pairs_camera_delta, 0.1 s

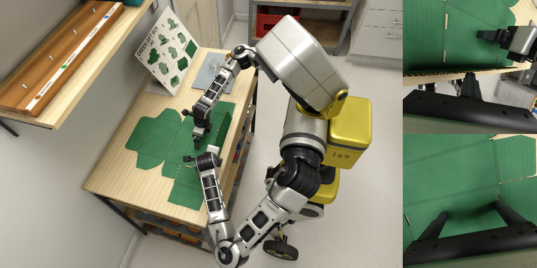R -2 13 1243, -2 52 85, 31 -81 50, 110. L 50 98 1100, 16 0 99, 28 -96 -4, 0. Base. Camera 1892, -13 -56 -82

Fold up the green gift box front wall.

R: position x=+7 y=+7 z=+8 rotation rx=-0.5 ry=+0.9 rz=-0.7 grip=+1 | L: position x=-31 y=-1 z=+18 rotation rx=-3.2 ry=-0.1 rz=-0.1 | base forward=+0 left=+0 turn_left=+0.0
